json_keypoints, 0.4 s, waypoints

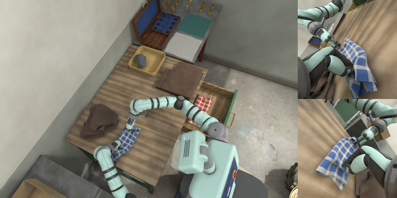R 655 -67 843, 11 2 -99, 9 100 3, 0, tips 8 39 100, 15 35 103, 3 42 105. L 666 72 843, 10 -5 -99, 11 99 -4, 0, tips 13 -28 104, 18 -38 104, 3 -37 105. Base. Camera 250 322 2148, 26 -43 -86, -89 -45 -5
{"right": {"points": [642.1, -69.5, 962.1, 653.9, -76.6, 842.5, 655.6, -56.7, 843.1], "thumb": [8.2, 38.5, 100.3], "index": [15.3, 35.4, 102.5], "middle": [2.9, 42.1, 105.2]}, "left": {"points": [653.5, 78.1, 962.4, 667.1, 82.1, 842.8, 664.9, 62.2, 843.6], "thumb": [13.0, -27.5, 103.8], "index": [17.6, -37.6, 103.9], "middle": [3.3, -36.5, 104.7]}, "base": [0.0, 0.0, 0.000]}

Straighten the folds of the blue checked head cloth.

{"right": {"points": [642.3, -77.0, 962.4, 652.1, -111.0, 842.1, 658.6, -38.4, 844.2], "thumb": [9.8, 4.6, 103.9], "index": [20.0, 69.6, 107.2], "middle": [3.2, 69.7, 106.3]}, "left": {"points": [655.3, 77.8, 946.3, 668.6, 82.7, 826.8, 666.5, 62.8, 827.4], "thumb": [16.7, -58.7, 88.6], "index": [14.4, -17.7, 91.6], "middle": [4.7, -26.7, 99.0]}, "base": [0.8, 0.2, 0.000]}
